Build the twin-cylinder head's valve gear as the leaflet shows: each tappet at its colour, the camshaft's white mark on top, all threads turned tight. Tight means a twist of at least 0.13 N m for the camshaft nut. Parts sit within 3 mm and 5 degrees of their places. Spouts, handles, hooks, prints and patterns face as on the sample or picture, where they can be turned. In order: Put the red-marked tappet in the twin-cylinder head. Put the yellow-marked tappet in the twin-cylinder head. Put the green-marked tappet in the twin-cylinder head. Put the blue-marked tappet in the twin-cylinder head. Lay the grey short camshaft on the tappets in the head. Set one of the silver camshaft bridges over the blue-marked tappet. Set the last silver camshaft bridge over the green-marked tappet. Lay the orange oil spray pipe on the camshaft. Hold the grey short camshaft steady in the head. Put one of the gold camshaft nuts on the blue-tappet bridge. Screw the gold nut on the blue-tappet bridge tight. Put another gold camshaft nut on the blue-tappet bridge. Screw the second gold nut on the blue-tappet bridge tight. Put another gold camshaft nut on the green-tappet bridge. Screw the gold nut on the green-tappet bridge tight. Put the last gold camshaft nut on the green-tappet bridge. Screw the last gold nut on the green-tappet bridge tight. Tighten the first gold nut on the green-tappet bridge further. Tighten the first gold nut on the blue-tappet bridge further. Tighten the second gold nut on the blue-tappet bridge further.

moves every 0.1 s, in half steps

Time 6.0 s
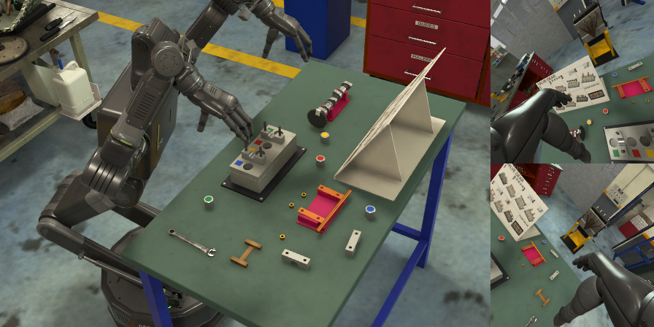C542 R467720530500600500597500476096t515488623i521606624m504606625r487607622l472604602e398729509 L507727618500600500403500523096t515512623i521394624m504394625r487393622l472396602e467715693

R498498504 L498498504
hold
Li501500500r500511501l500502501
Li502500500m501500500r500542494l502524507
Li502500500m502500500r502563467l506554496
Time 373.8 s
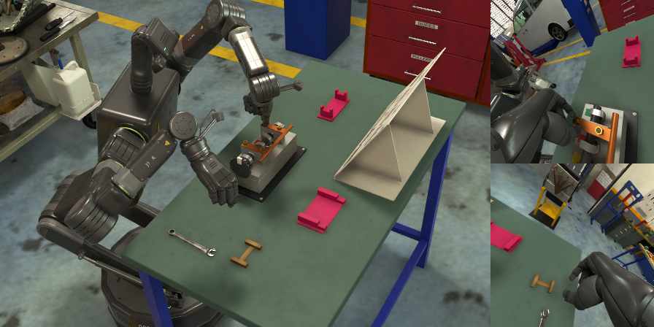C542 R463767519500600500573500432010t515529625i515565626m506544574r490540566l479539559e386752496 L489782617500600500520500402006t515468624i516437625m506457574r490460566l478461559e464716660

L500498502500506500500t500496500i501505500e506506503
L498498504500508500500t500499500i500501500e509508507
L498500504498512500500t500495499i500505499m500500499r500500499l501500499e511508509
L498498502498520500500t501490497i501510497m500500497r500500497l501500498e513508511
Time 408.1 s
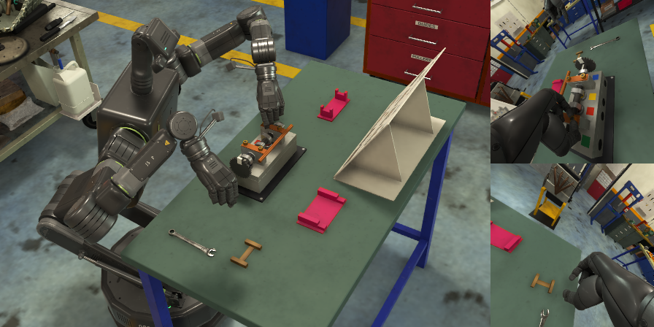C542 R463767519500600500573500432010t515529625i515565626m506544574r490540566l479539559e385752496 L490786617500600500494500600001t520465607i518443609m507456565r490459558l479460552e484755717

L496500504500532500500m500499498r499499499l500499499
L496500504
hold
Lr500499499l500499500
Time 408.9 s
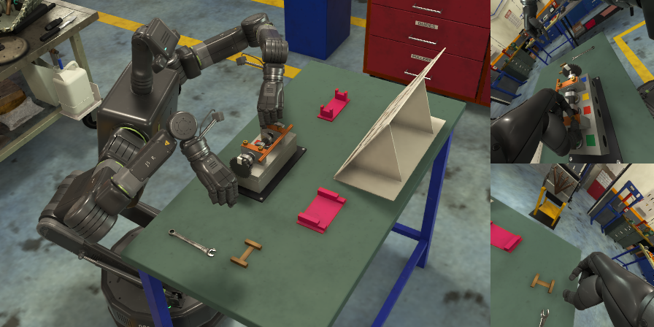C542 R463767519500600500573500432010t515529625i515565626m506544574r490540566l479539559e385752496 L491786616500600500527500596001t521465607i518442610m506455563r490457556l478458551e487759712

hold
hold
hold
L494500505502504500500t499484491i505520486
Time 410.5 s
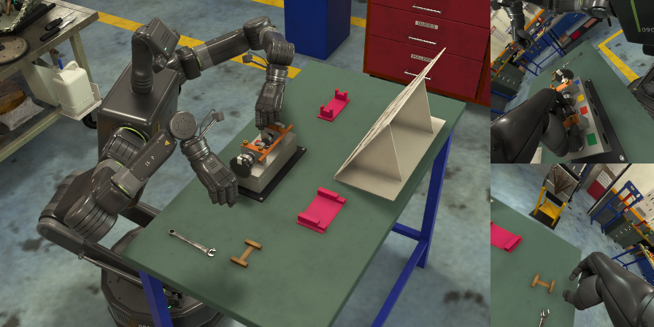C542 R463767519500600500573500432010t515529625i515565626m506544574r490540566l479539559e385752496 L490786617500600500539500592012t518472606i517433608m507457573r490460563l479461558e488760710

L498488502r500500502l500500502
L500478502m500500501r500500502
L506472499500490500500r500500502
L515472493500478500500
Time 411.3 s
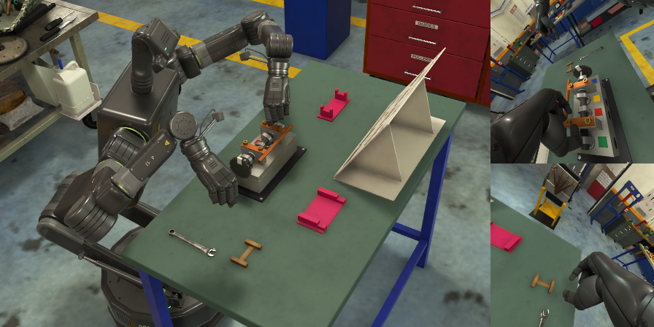C542 R463766519500600500573500432010t515529625i515565626m506544574r490540566l479539559e385752496 L496780613499600500512500599012t518472606i517434608m507457574r490460566l478461560e486754710

L521494488500466498500
L519496488500470500500
L517502491500474500500
L512506495498480498500
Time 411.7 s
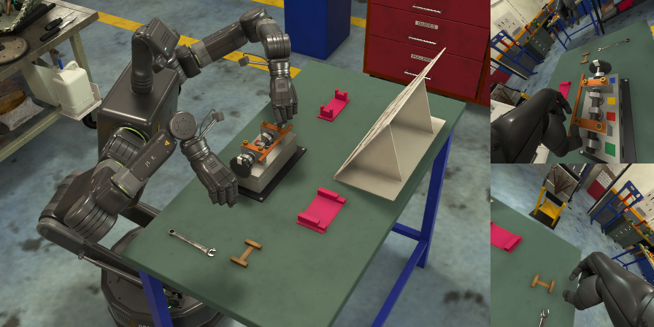C542 R463767519500600500573500432010t515529625i515565626m506544574r490540566l479539559e385752496 L500779610499600500489500599012t518472606i517434608m507457574r490460566l478461560e486751708

L504508500
L500508502500496500500
L498506502
L498504502
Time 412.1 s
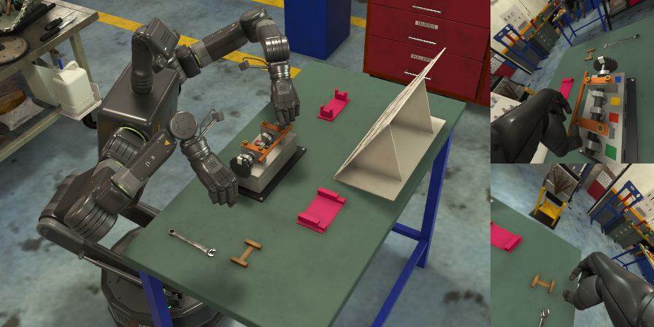C542 R463767519500600500573500432010t515529625i515565626m506544574r490540566l479539559e385752496 L501781610500600500484500599012t518472606i517434608m507457574r490460566l478461560e486751709

L498502502
hold
hold
hold
hold
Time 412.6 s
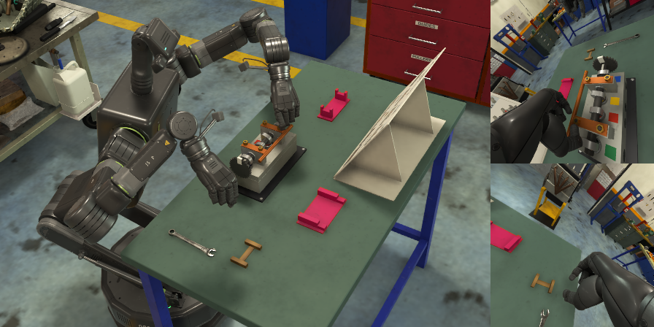C542 R463767519500600500573500432010t515529625i515565626m506544574r490540566l479539559e385752496 L501782610500600500484500599012t518472606i517434608m507457574r490460566l478461560e486752709

L500500502500506500500
L500504502500510500500
L500506502500510500500
L498508502500508500500e500500500
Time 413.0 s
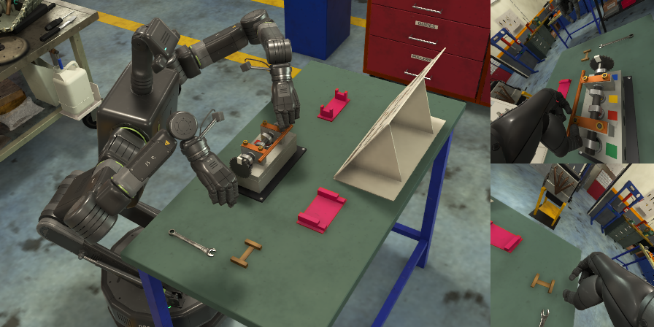C542 R463767519500600500573500432010t515529625i515565626m506544574r490540566l479539559e385752496 L501783610500600500490500600012t518472606i517434608m507457574r490460566l478461560e487753708

L498508504e500500500
L498510504
L500512504
L500508502
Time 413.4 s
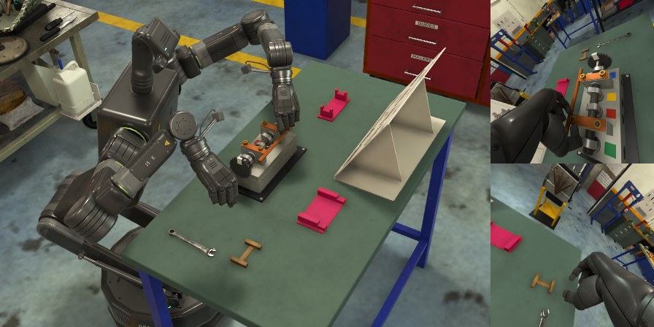C542 R463767519500600500573500432010t515529625i515565626m506544574r490540566l479539559e385753496 L501786610500600500491500600012t518472606i517434608m507457574r490460566l478461560e487754709

hold
L498500502
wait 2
Lt500497500i501503500
Lt500495500i501505500
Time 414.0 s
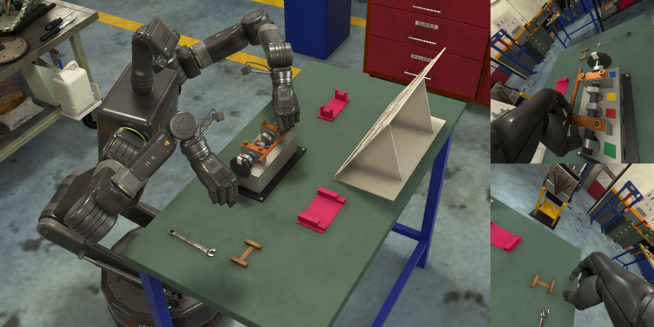C542 R463767519500600500573500432010t515529625i515565626m506544574r490540566l479539559e385752496 L501786610500600500491500600010t518471606i518435608m507457574r490460566l478461560e487754709

hold
Li500505500
Li500505500
Lt500499500i501505500
Lt500498500i500500499
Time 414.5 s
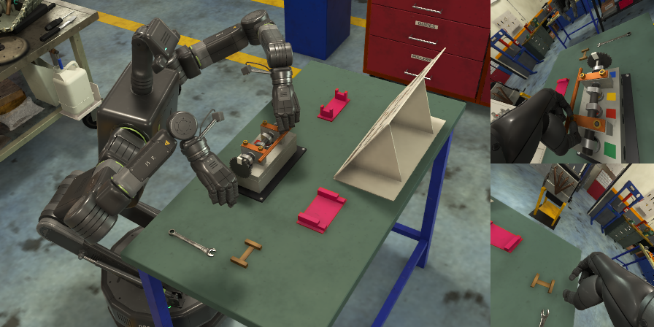C542 R463767519500600500573500432010t515529625i515565626m506544574r490540566l479539559e385752496 L501786610500600500491500600002t518467607i519441608m507457574r490460566l478461560e487754709

Lt500497500i500499499
Lt500501499i500501499
Lt501493496i502510496m500500498r500500499l501500499
Lt502485491i504518490m500500497r500500497l501500497
Lt503479487i505522485m500500497
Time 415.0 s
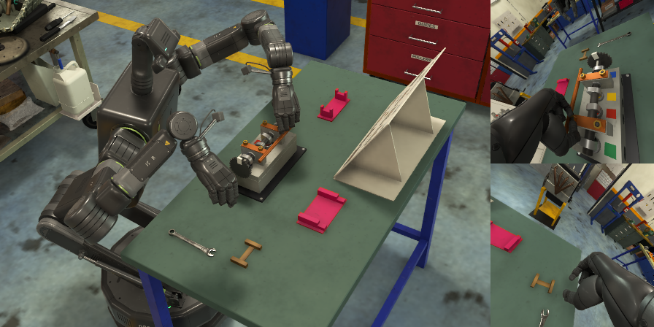C542 R463767519500600500573500432010t515529625i515565626m506544574r490540566l479539559e385752496 L501786610500600500491500600000t518465606i518442608m507457572r490460564l479461558e487754709

Lm500500497r500500497l501500497
Lt503479486i505522484m500500497r500500497l501500497
Lm500500497
Lm500500497r500500497l500500498
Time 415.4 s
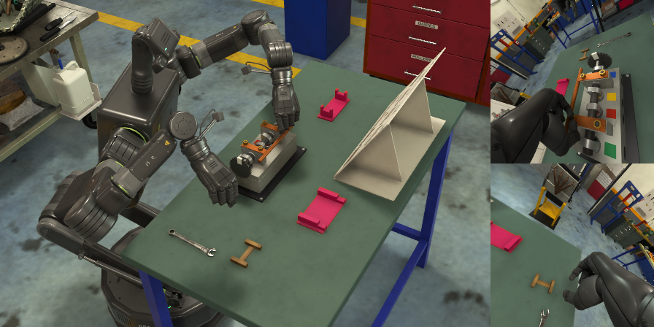C542 R463767519500600500573500432010t515529625i515565626m506544574r490540566l479539559e385752496 L501786610500600500491500600000t518464606i518442608m507456568r490460561l479461555e487754709

Lm500500497r500499497l500500498
L498500502500506500500
L498500502500532500500i505523483m500500497r500499498l500499498
L498500502500558500500
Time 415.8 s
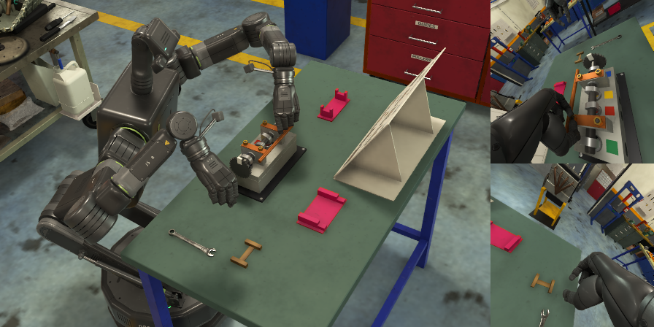C542 R463766519500600500573500432010t515529625i515565626m506544574r490540566l479539559e385752496 L501786610500600500506500600000t519464606i518442609m507456565r490459558l479460552e487756708

L498500500500572500500
L496500500500574500500m500499498r499499499l500499499e516522449
L496500502500576500500
L496500502500576500500
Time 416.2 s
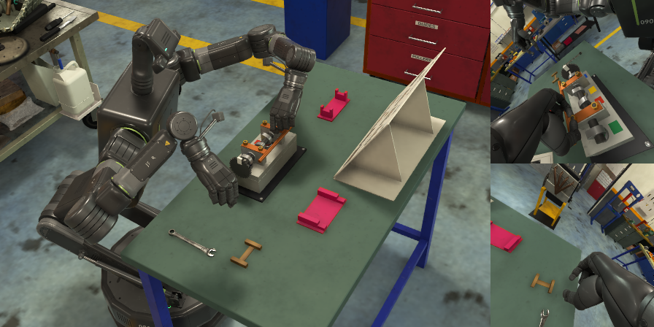C542 R463767519500600500573500432010t515529625i515565626m506544574r490540566l479539559e385753496 L501786609500600500556500583000t520464606i518442609m507455563r490458557l478459551e491761697

L496498502500576500500t501480486m500499500r500498499l500499499
L496498504500576500500e504502426
L496500504500576500500
L496500504500572500500e494488431
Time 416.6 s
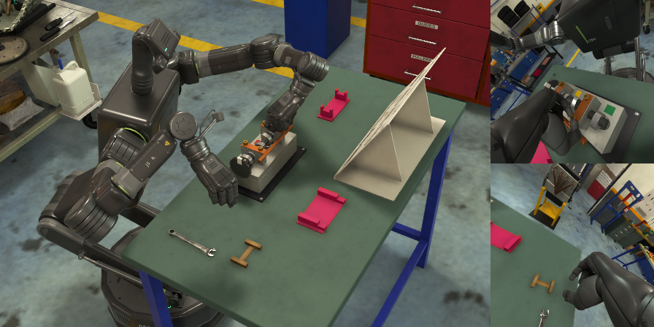C542 R463767519500600500573500432010t515529625i515565626m506544574r490540566l479539559e385752496 L501786609499600500591501542001t521464606i518442609m507455563r490457556l478458551e493762682

L495500506500546500500
L495500508500518498500
hold
hold
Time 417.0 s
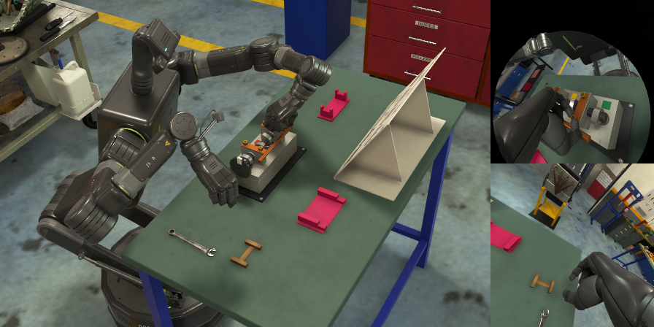C542 R463767519500600500573500432010t515529625i515565626m506544574r490540566l479539559e385752496 L501786608500600499596501529001t522464606i518442609m507455563r490457556l478458551e492760677

L497500510502502500500t498484490i504518487
L497500510502504500500t499494497i501507496
L497500510500504498500t500501500i500499500
L497500510500504498500t500502500
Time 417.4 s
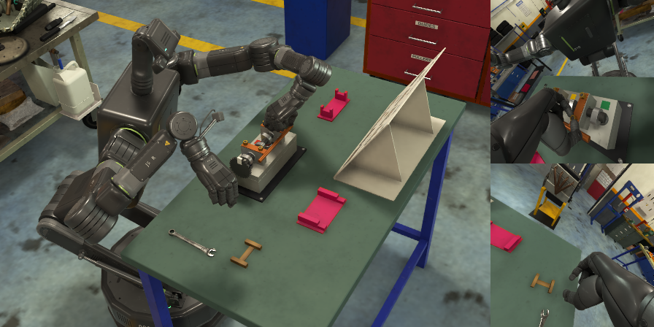C542 R463767519500600500573500432010t515529625i515565626m506544574r490540566l479539559e385752496 L500786609500600500596500527003t521465606i518440609m507455563r490457556l478458551e492760677

Lt501502500i500498500
L500498502500502500500t501503501i500498500
L500498500500502500500t499506501i499494499m500501502r500501501l500501501
L500498500500502500500t497506501i499493498m500501505r500501502
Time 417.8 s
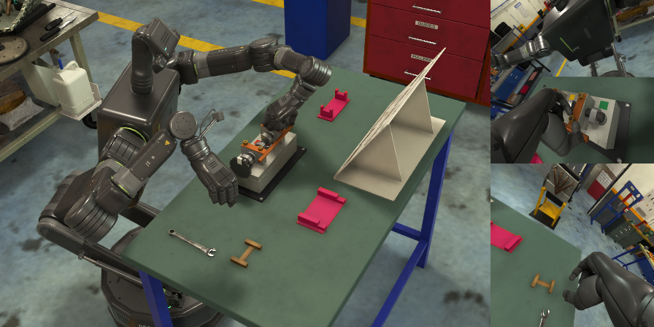C542 R463767519500600500573500432010t515529625i515565626m506544574r490540566l479539559e385752496 L501786609499600500597500525009t522470607i517436609m507455564r490457556l478459551e492761676

L498498502t496504500i499495499m500500506r500502506l501502505
Li500499499m500500506r500501504l501501504
Li500501500m500500506r500503504l501501506
Lm500501505r500502504
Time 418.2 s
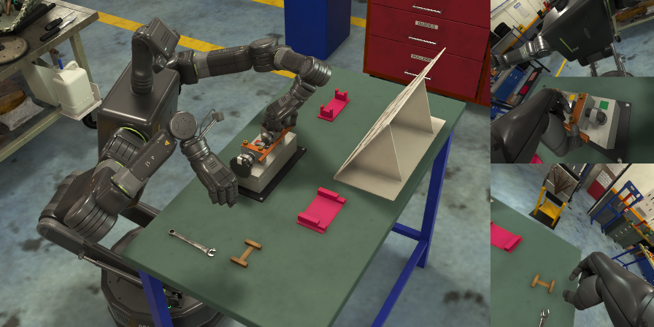C542 R463767519500600500573500432010t515529625i515565626m506544574r490540566l479539559e385752496 L500786609499600500597500525013t518472607i517433608m507456572r490460562l479460557e492761676

L500498502500498500500t499500500l500501504
L500498502500478500500l500500502
L498496504500454498500r500499501
L499496506500432498500r500499501e502496570
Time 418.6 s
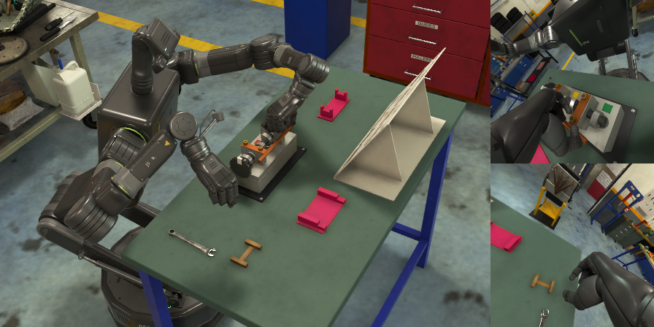C542 R463767519500600501573500432010t515529625i515565626m506544574r490540566l479539559e385752496 L501786609500600501589499546012t517472607i517434608m507456574r490460565l478461559e492761680

L499496506498418500500r500499501
L500498504498412500500
L500498504498412500500r500500501e487484579
L500498504498412500500
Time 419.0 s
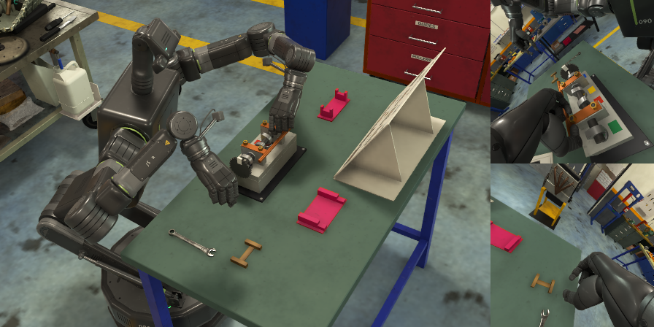C542 R463766519500600500573500432010t515529625i515565626m506544574r490540566l479539559e385752496 L501786610500600501544499590012t517472607i517434608m507456574r490460566l478461560e491759698

L498496504498412500500
L498498504500412500500e476458550
L500498504500416500500
L498498504498424500500
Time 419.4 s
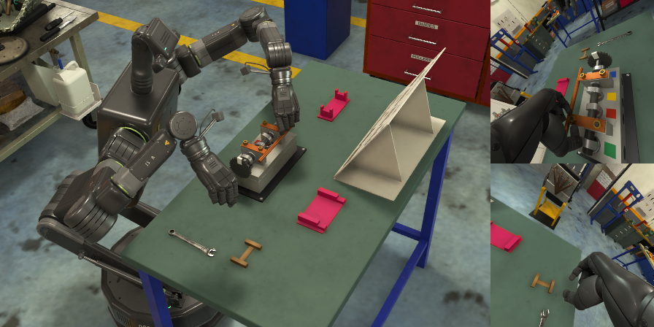C542 R463766519500600500573500432010t515529625i515565626m506544574r490540566l479539559e385752496 L501786610501600501484499599012t517472607i517434608m507456574r490460566l478461560e486751709

L498498504498440502500
L500496504498466502500
L500498504500488500500
hold
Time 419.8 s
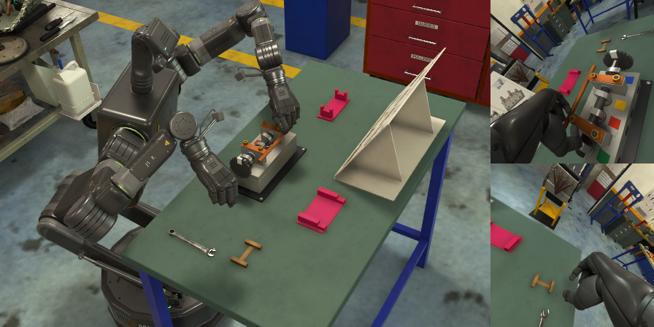C542 R463767519500600500573500432010t515529625i515565626m506544574r490540566l479539559e385752496 L501786610500600500463500593012t517472607i517434608m507456574r490460566l478461560e483746711

L498498502
Lt500497500i500503500
Lt500495500i500505500
Li501505500
Li501505500
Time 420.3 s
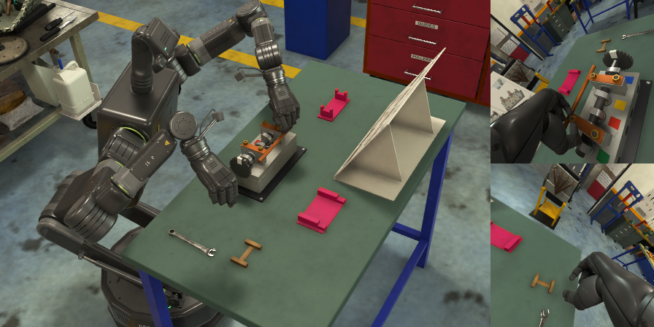C542 R463767519500600500573500432010t515529625i515565626m506544574r490540566l479539559e385752496 L501786610500600500463500593006t517468607i518438608m507456574r490460566l478461560e483746711

Li501505500
Lt500499500i500505500
Lt500498500i499500500
Lt500497500i500499500
Lt500499499i500501499
Lt501493495i502510495m500500499r500500499l501500499
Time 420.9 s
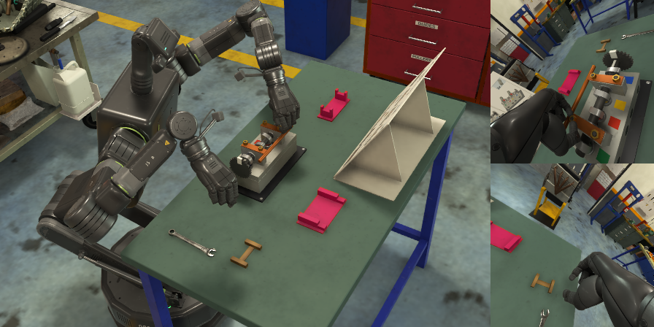C542 R463766519500600500573500432010t515529625i515565626m506544574r490540566l479539559e385752496 L501786610500600500463500593002t517466607i518441608m507456574r490460566l478461560e483746711

Lt502485490i504518489m500500497r500500497l501500497
Lt503479486i505522484
Lt503480488m500500497r500500497
Lt503479487i505522484m500500497r500500497l500500498
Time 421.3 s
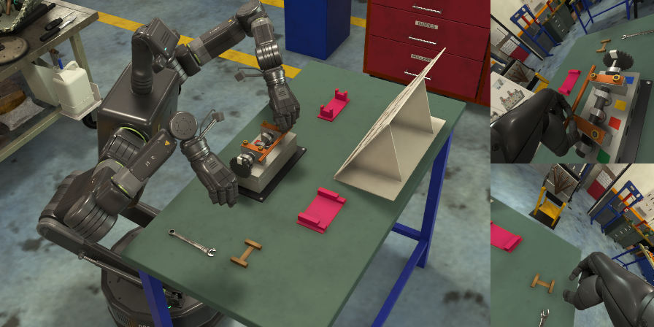C542 R463767519500600500573500432010t515529625i515565626m506544574r490540566l479539559e385752496 L501786610500600500463500593000t518464606i518442608m507456570r490460563l479460557e483746711

Lm500500497l500500498
Lm500500497r500500497l500500498
Lm500500497r500500497l501499498
L498498504500502500500e498496502
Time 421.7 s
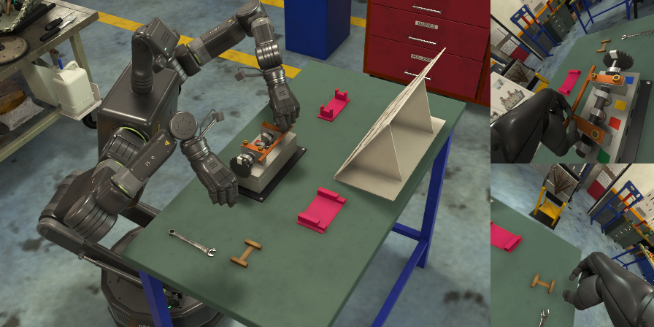C542 R463767519500600500573500432010t515529625i515565626m506544574r490540566l479539559e385752496 L501786610500600500464500593000t518464606i518442608m507456566r490460559l479460554e483746711

L498498502500518500500m500500497r500499498l500499498e502504498
L498498502500536500500
L498498502500546500500
L496500502500544500500m500499498r499499499l500499498
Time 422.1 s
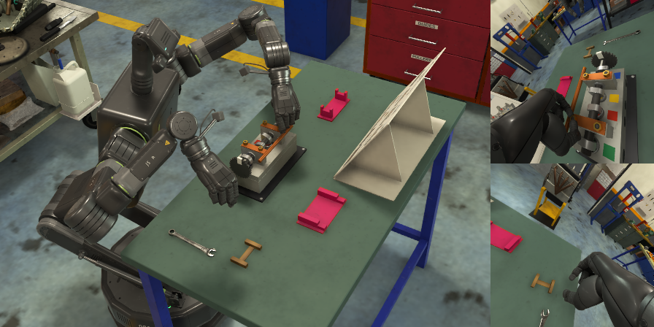C542 R463767519500600500573500432010t515529625i515565626m506544574r490540566l479539559e385752496 L501786610500600500488500599000t520464606i518442609m507456564r490459558l479459552e485749710

L496500502498530500500
hold
Li506523482r500499499
hold
L494500501502506500500
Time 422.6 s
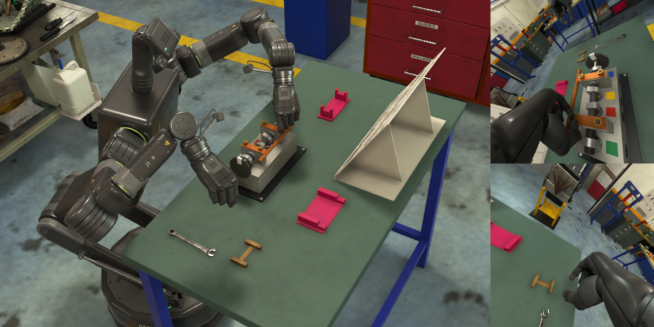C542 R463767519500600500573500432010t515529625i515565626m506544574r490540566l479539559e385752496 L501786610500600499496501600001t520464606i518442609m507455562r490458556l478458551e486752709

L494500501502532500500
L494500501500556500500
L494500501500546500500
L492500501500520500500e505506486
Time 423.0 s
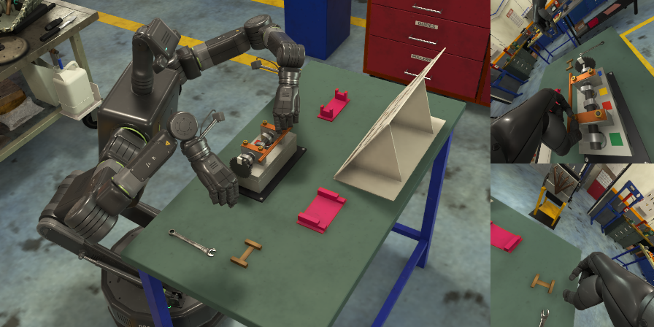C542 R463767519500600500573500432010t515529625i515565626m506544574r490540566l479539559e385752496 L502786610500600500523500597001t521464606i518442609m507455562r490458556l478458551e489756705

L492500503e500496496
Lt498480486r500499499
hold
Lt498484491i504519487
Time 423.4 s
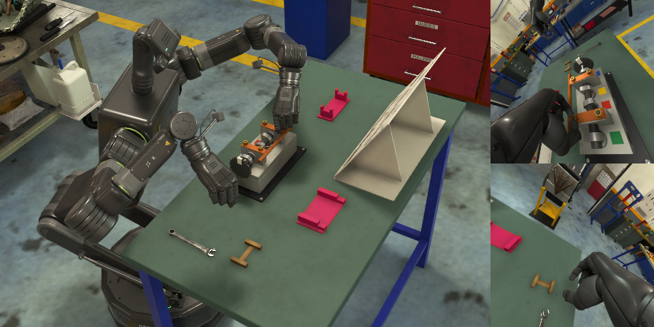C542 R463767519500600500573500432010t515529625i515565626m506544574r490540566l479539559e385753496 L502786609500600499524501597001t519464606i518442609m507455562r490457556l478458551e488756705

Lt501494497i502507496r500500501
L492500503502504500500t502501500i500499500r500501501
Lt502502500
L492500503500504500500t502503500i499498500
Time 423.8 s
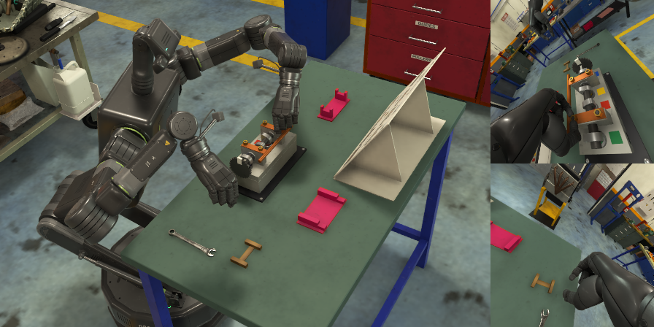C542 R463767519500600500573500432010t515529625i515565626m506544574r490540566l479539559e385753496 L501786610500600500526500597003t520466606i518440609m507455562r490458557l478458551e489756704

Lt501503501i499498500
L500500502500502500500t500506501i499494499m500500502r500500501l500501501
L502498502500502500500t498505500i499494499m500501506r500501504
L500498502500502500500m500502507l500501504
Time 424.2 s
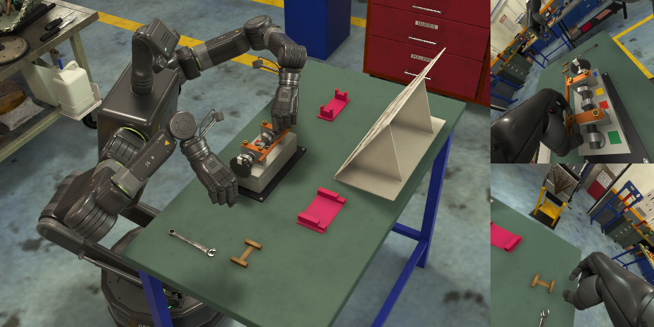C542 R463767519500600500573500432010t515529625i515565626m506544574r490540566l479539559e385753496 L501786610500600500528500596011t520471607i517435608m507456565r490459558l478459551e489756704

Lt498501499i500499499m499501507r500501507l501503505
Lm499500506l501501506
Lt499500500r500500504l500500503
Lr500500502l500499503
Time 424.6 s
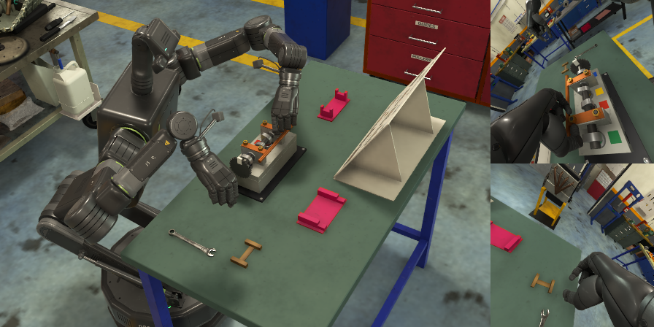C542 R463767519500600500573500432010t515529625i515565626m506544574r490540566l479539559e385753496 L501786610500600500528500596012t518472606i517434608m506457573r490460565l478461558e489756704

L500496502l500500502
L498486502m500500501
L496476500
L484472481500488498500
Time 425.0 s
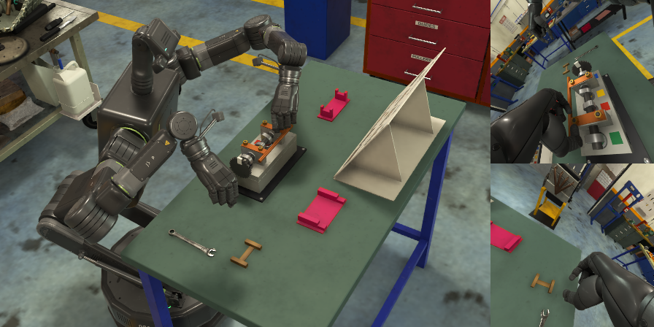C542 R463767519500600500573500432010t515529625i515565626m506544574r490540566l479539559e385753496 L501783609500600500527500596012t518472606i517434608m506457574r490460566l478461559e489755703

L471474461500476500500
L461478446500468500500e492458475
L455486440500464500500e491454467
L455490440498464498500e489454463
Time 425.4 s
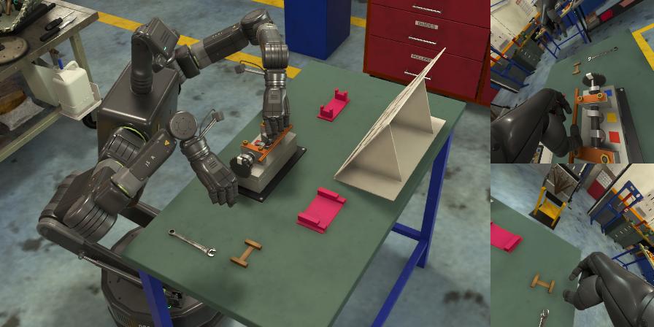C542 R463766519500600500573500432010t515529625i515565626m506544574r490540566l479539559e385752496 L492780597500600501504499600012t518472606i517434608m506457574r490460566l478461559e487747698

L459494444498466500500e487456463
L468498455498472500500
L475504468500478500500
L485508485500488500500
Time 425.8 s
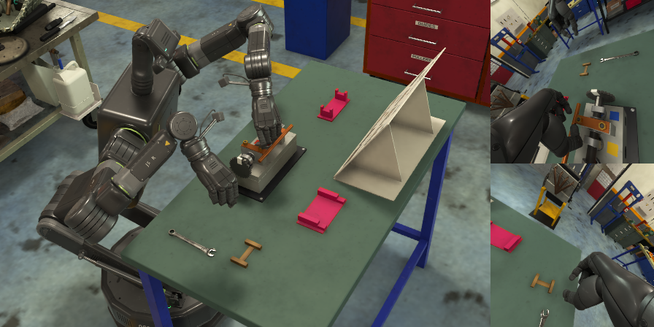C542 R463767519500600500573500432010t515529625i515565626m506544574r490540566l479539559e386753496 L486780588500600501485499599012t518472606i517434608m506457574r490460566l478461559e485739690

L494508497
L500506502
L500504504
L498502502
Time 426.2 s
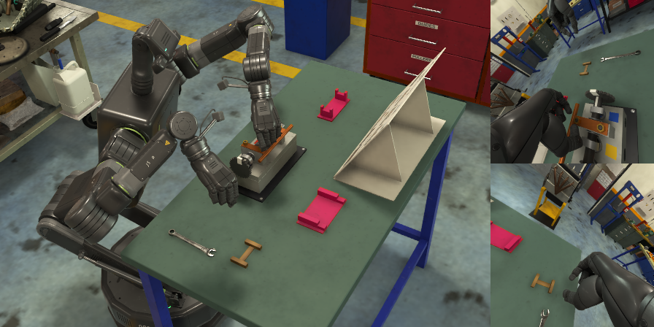C542 R463767519500600500573500432010t515529625i515565626m506544574r490540566l479539559e386752496 L486782588500600500485500599012t518472606i517434608m506457574r490460566l478461559e485739690

L498500502
hold
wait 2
L498504504500498500500
L498510502500496500500
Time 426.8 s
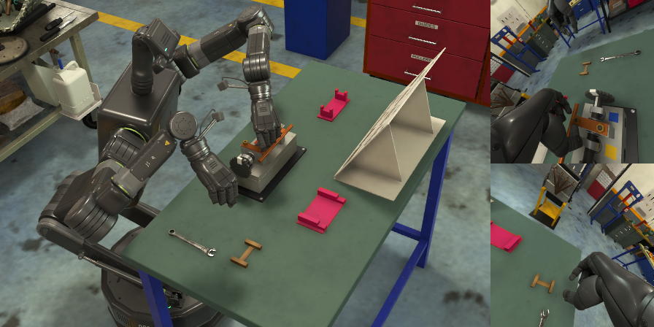C542 R463767519500600500573500432010t515529625i515565626m506544574r490540566l479539559e386753496 L486782587500600500484500599012t518472606i517434608m506457574r490460566l478461559e485740690

L498512502
L500512502
L500512504
L498508504
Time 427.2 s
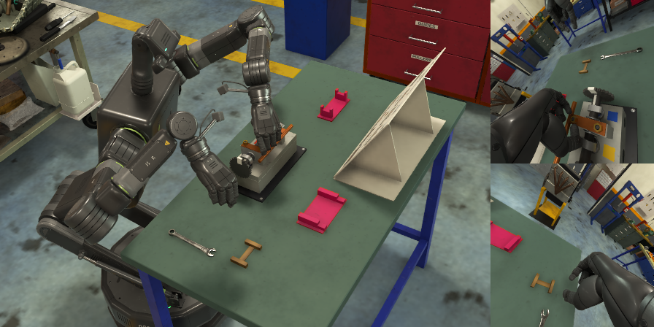C542 R463767519500600500573500432010t515529625i515565626m506544574r490540566l479539559e386753496 L486786587500600500483499599012t518472606i517434608m506457574r490460566l478461559e486741690

L498504502
hold
hold
hold
Lt500495500i501505500
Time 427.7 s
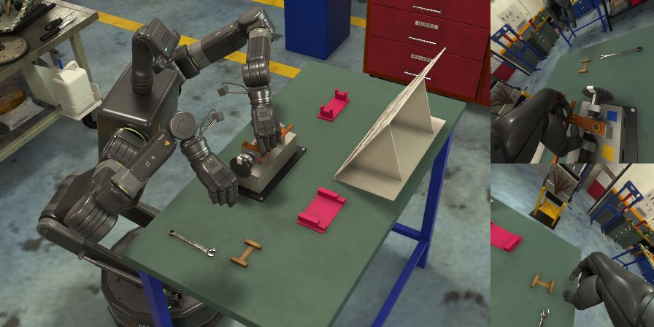C542 R463767519500600500573500432010t515529625i515565626m506544574r490540566l479539559e386753496 L486786587500600500483500599012t518472606i517434608m506457574r490460566l478461559e486741690

hold
Li501505500
Li500505500
Lt500499500i500505500
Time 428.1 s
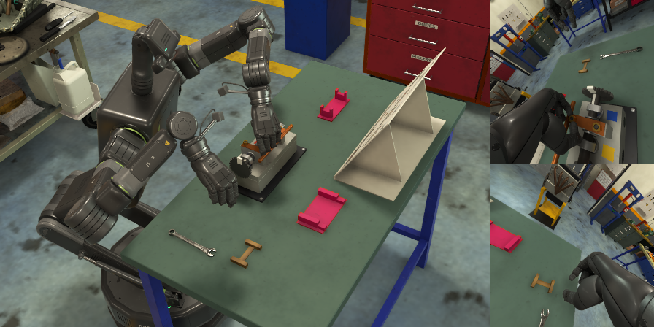C542 R463767519500600500573500432010t515529625i515565626m506544574r490540566l479539559e386753496 L486786587500600500483500599004t518467606i518440608m506457574r490460566l478461559e486741690

Lt500498500i500505500
Lt500497500i500500499
Lt500498500i500499499
Lt501493496i502509495m500500499r500500499l500500499
Lt502485491i504517490m500500497r500500497l501500497
Lt503479486i505523485
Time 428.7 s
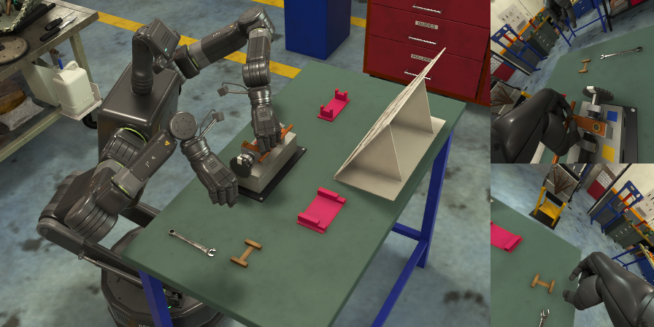C542 R463767519500600500573500432010t515529625i515565626m506544574r490540566l479539559e386753496 L486786587500600500483500599000t518465606i518442608m506457572r490460564l479461558e486741690

Lt502481488i504520486m500500497r500500497l501499497
Lt503480487i505521486m500500497r500500497l501500498
Lt503479486i505522484m500500497l500500498
L498498504m500500497r500500497l500500498
